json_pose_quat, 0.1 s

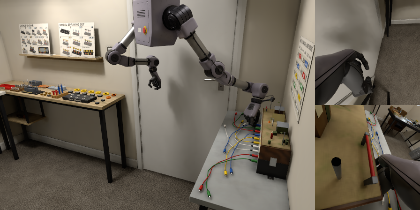R 451 -419 34, 23 -8 -97, -97 -15 -22, 0, tips 12 40 107, 21 52 111, 5 44 63, -12 43 56, -28 40 51. L 88 282 139, -49 3 -87, -87 1 49, 10, tips 15 -29 108, 22 -64 110, 5 -44 74, -11 -40 66, -27 -38 59. Base. Camera -588 -1284 646, 39 85 -35, 91 -42 -3
{"right": {"position": [0.451, -0.419, 0.034], "rotation": [0.047, -0.749, 0.652, -0.112], "gripper": 0.000, "thumb": [0.012, 0.040, 0.107], "index": [0.021, 0.052, 0.111], "middle": [0.005, 0.044, 0.063], "ring": [-0.012, 0.043, 0.056], "little": [-0.028, 0.040, 0.051]}, "left": {"position": [0.088, 0.282, 0.139], "rotation": [0.167, 0.677, -0.692, -0.188], "gripper": 0.010, "thumb": [0.015, -0.029, 0.108], "index": [0.022, -0.064, 0.110], "middle": [0.005, -0.044, 0.074], "ring": [-0.011, -0.040, 0.066], "little": [-0.027, -0.038, 0.059]}, "base": [0.000, 0.000, 0.000]}

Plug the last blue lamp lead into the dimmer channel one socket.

{"right": {"position": [0.458, -0.425, 0.039], "rotation": [0.051, -0.748, 0.651, -0.117], "thumb": [0.016, 0.047, 0.103], "index": [0.020, 0.041, 0.104], "middle": [0.005, 0.044, 0.064]}, "left": {"position": [0.090, 0.280, 0.138], "rotation": [0.167, 0.677, -0.692, -0.187], "gripper": 0.011, "thumb": [0.015, -0.029, 0.109], "index": [0.023, -0.064, 0.110], "ring": [-0.012, -0.041, 0.066]}}
